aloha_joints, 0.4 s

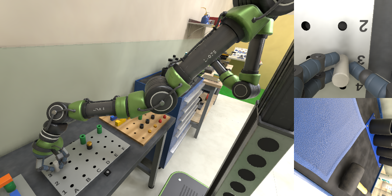R joints 31 -21 137 0 -108 -1, 382 -394 1094, 65 -37 -67, 58 -33 74, 126, tips 0 -75 146, 12 74 147, -12 74 147. L joints 35 29 49 -34 -57 -117, 532 599 904, 0 -3 -100, 9 100 -3, 10, tips 0 15 145, 12 -13 147, -12 -12 146. Torso joints 802. Base. Camera 80 728 1439, 45 -76 -47, -82 -56 11
[0.614, 0.512, 0.856, -0.599, -0.988, -2.036, 0.08, 0.000, 0.015, 0.145, 0.012, -0.013, 0.147, -0.012, -0.012, 0.146, 0.533, -0.358, 2.383, 0.007, -1.883, -0.010, 1.00, 0.000, -0.075, 0.146, 0.012, 0.074, 0.147, -0.012, 0.074, 0.147, 0.802, 0.000, 0.000, 0.000]

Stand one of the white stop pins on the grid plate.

[0.612, 0.482, 0.985, -0.567, -1.071, -2.097, 0.22, 0.000, 0.023, 0.145, 0.012, -0.023, 0.147, -0.012, -0.022, 0.146, 0.534, -0.358, 2.383, 0.007, -1.883, -0.010, 1.00, 0.000, -0.075, 0.146, 0.012, 0.074, 0.147, -0.012, 0.074, 0.147, 0.802, 0.000, 0.000, 0.000]
